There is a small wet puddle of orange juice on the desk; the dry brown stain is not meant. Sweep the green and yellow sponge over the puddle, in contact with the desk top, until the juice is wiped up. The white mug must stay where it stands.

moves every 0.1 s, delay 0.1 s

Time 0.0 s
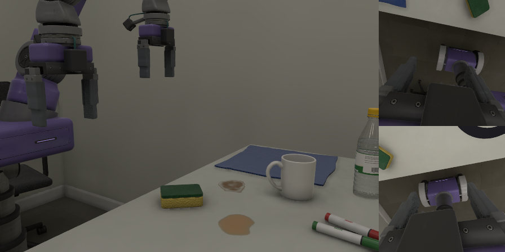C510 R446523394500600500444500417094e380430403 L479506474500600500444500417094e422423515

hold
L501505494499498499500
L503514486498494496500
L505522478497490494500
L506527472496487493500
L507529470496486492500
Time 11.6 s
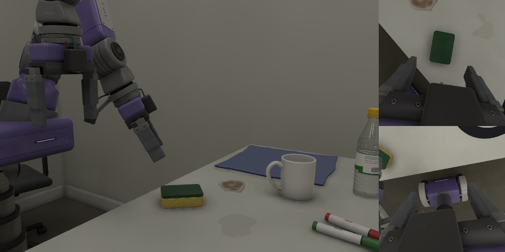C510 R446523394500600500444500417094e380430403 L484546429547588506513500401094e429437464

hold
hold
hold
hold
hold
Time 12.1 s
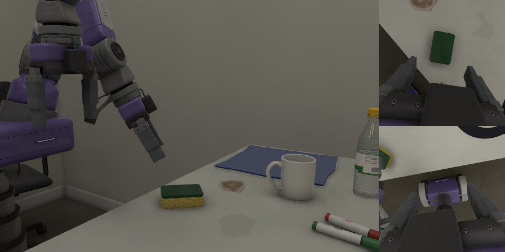C510 R446523394500600500444500417094e380430403 L484546429547588506513500401094e429437464

hold
hold
hold
hold
hold
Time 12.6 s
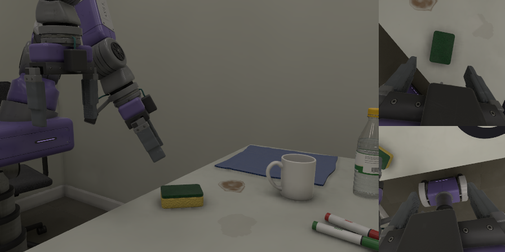C510 R446523394500600500444500417094e380430403 L484546428547588506513500401094e429437464

done
